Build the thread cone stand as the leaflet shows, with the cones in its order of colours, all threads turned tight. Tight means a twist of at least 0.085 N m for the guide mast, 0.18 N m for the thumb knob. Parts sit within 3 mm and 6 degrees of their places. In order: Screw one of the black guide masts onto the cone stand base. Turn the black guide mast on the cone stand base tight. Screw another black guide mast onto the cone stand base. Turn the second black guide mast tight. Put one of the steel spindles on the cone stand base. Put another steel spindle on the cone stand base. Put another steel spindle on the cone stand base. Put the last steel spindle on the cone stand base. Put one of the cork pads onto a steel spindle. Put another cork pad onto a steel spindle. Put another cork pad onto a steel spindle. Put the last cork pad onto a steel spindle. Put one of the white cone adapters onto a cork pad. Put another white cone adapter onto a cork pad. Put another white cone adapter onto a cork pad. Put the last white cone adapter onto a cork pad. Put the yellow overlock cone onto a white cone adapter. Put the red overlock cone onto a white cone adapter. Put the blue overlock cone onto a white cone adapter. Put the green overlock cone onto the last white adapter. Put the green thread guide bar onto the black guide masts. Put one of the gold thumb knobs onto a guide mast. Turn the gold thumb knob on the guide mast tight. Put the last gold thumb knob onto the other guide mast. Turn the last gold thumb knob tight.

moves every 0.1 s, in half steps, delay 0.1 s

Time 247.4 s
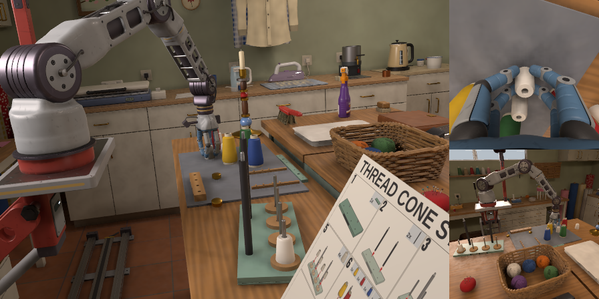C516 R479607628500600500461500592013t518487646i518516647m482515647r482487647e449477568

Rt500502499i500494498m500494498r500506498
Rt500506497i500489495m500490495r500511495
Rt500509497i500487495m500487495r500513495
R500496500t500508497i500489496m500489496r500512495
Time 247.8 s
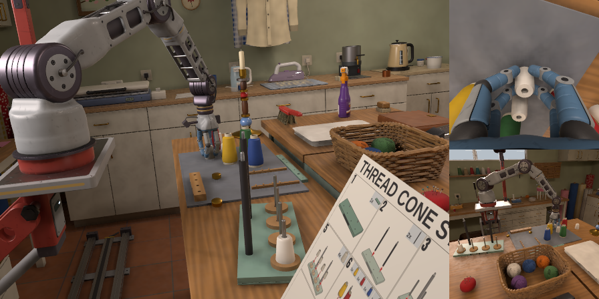C516 R479607627500600500461500592010t518487646i518513646m482513645r482489646e449477568

R500488500r500512495
R500468500
R500446500
R503418495500504500500
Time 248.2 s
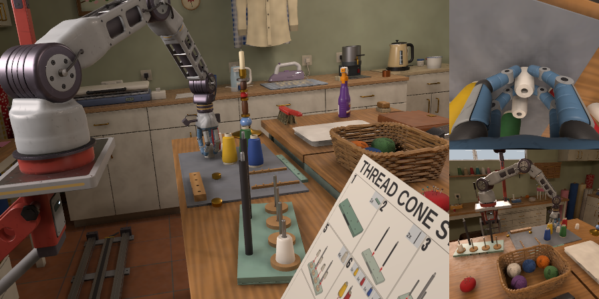C516 R479602628500600500461500592009t519488646i518513646m482513646r482489646e448473567

R505400488500506500500
R514398474500514500500
R522410457499522502500
R535432434499532502500
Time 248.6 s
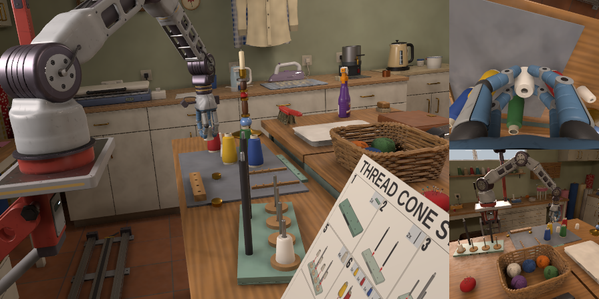C516 R481584624501600501467500594009t519488646i518513646m482513646r482489646e447458559

R543450415500542500500
R553468398500552500500
R557476389500558500500
R562484384498560500500
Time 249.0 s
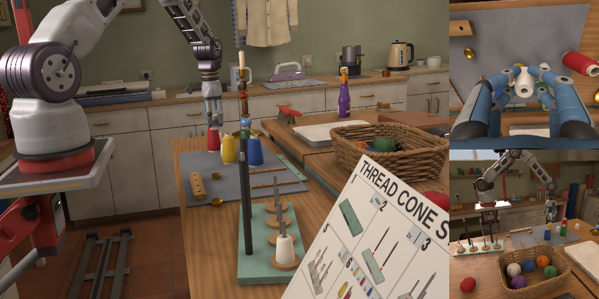C516 R490575606500600501498499600009t519488646i518513646m482513646r482489646e452447547

R561484382498560500500
R563486381500560500500
R563484379500560500500
R562484379498560500500
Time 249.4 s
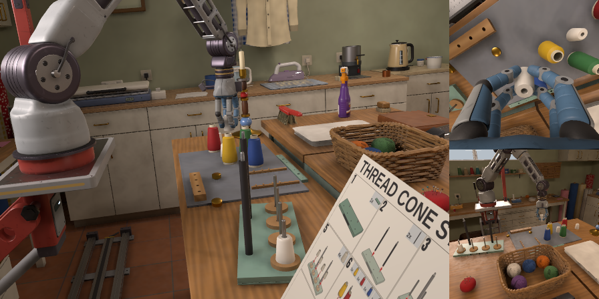C516 R504571579500600501544499590009t519488646i518513646m482513646r482489646e458440533

R562484379498560500500
R561486380500560500500
R561486382500560498500
R561486382498562499500
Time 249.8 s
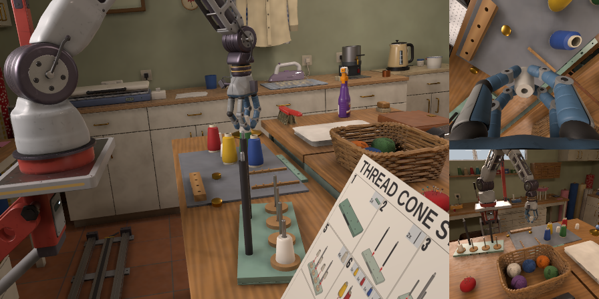C516 R515569558500600501573500568009t519488646i518513646m482513646r482489646e464436519

R561484382498562500500
R558486378500560500500
R552488380500560500500
R544490378498560500500
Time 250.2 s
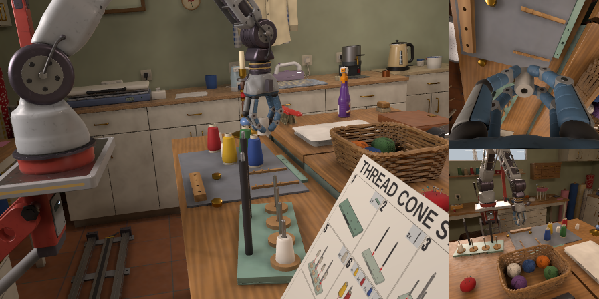C516 R527566534500600501595500531009t519488646i518513646m482513646r482489646e469434506

R535494378498560500500
R521500377500560498500
R506504377500560498500
R494510376498560500500
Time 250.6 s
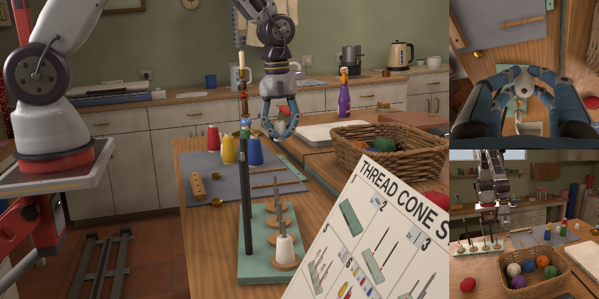C516 R533565506500600501599500484009t519488646i518513646m482513646r482489646e471432493

R483514374498560500500
R473518375500560500500
R466518372500560500500
R462522373498560500500
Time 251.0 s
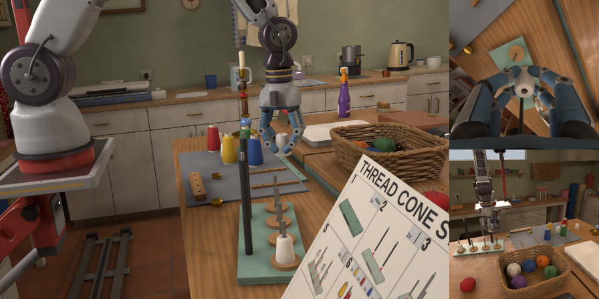C516 R529568484500600501586500449009t519488646i518513646m482513646r482489646e471431480

R460522374498560500500
R463524384498556500500
R466528399500548500500
R476532430500534500500
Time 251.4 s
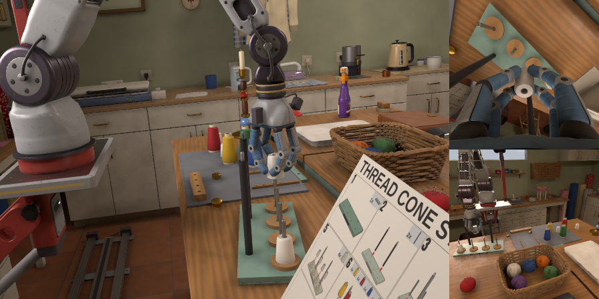C516 R521573458500600501556501417009t519488646i518513646m482513646r482489646e470431467

R487530458498520500500
R496524483498508500500
R499514494
hold
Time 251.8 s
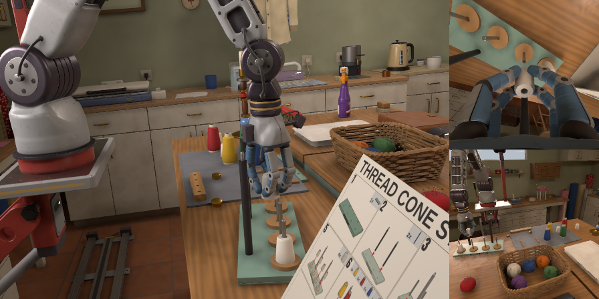C516 R519578452500600500548500412009t519488646i518513646m482513646r482489646e472434463

Ri501489496m501491497r501512495
hold
hold
R503500503
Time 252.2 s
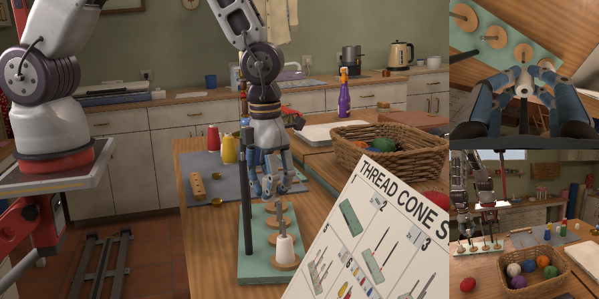C516 R519578452500600500548500412009t519488646i518513646m482513646r482489646e472434463

R508502506
R517504512
R525508516
R522510515
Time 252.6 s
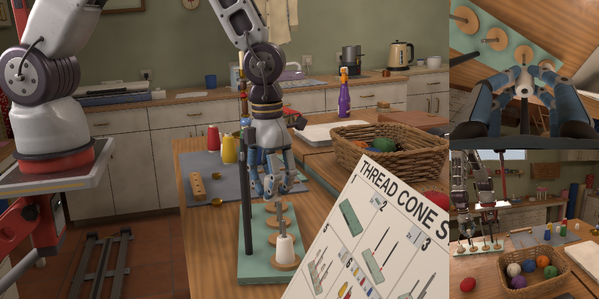C516 R522579454500600500548500412009t519488646i518513646m482513646r482489646e474435464

R515514511
R507514504
R502518501
R498532499
